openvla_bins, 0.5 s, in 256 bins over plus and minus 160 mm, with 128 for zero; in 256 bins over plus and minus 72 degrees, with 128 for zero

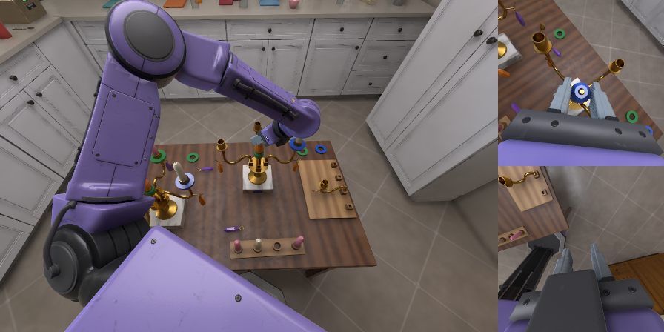R 541 60 375, 0 59 81, 100 8 -6, 35. L 34 -96 642, -46 8 88, 70 -58 42, 34. Base. Head 29 54. Camera 746, 0 -58 -81

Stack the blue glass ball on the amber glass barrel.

128 128 128 128 128 128 96 128 129 129 128 128 128 137 128 128 128 128 128
